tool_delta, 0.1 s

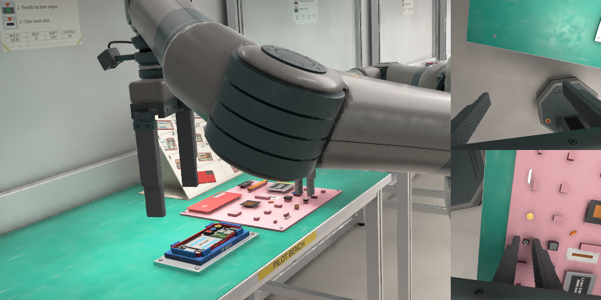R 175 437 1427, -1 100 0, -82 0 57, 22. L -90 229 784, 0 100 0, 27 0 96, 128. Camera 476, -2 22 98, 100 7 0

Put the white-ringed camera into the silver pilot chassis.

R501500503 L500500500500500500500
